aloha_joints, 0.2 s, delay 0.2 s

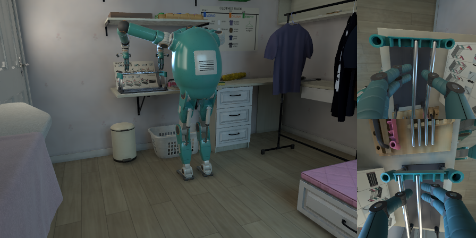R joints 123 6 -96 78 -75 67 93, 377 190 956, 16 2 -99, -99 -1 -16, 17, tips 0 -17 144, 12 17 146, -12 18 146. L joints 75 112 -80 110 -79 63 15, 372 507 961, 15 1 -99, 99 0 15, 19, tips 0 19 145, 12 -18 146, -12 -18 146. Torso joints 477. Base. Camera -1969 843 1067, 92 -32 -24, -34 -94 -2
[1.306, 1.947, -1.392, 1.918, -1.380, 1.101, 0.270, 0.15, 0.000, 0.019, 0.145, 0.012, -0.018, 0.146, -0.012, -0.018, 0.146, 2.143, 0.102, -1.668, 1.357, -1.305, 1.176, 1.622, 0.13, 0.000, -0.017, 0.144, 0.012, 0.017, 0.146, -0.012, 0.018, 0.146, 0.477, 0.000, 0.000, 0.000]

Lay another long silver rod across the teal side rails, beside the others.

[1.365, 1.889, -1.294, 2.165, -1.464, 1.203, 0.619, 0.17, 0.000, 0.019, 0.145, 0.012, -0.019, 0.146, -0.012, -0.019, 0.146, 2.157, 0.334, -1.735, 1.701, -1.361, 1.086, 1.723, 0.17, 0.000, -0.020, 0.145, 0.012, 0.018, 0.146, -0.012, 0.018, 0.146, 0.477, 0.000, 0.000, 0.000]
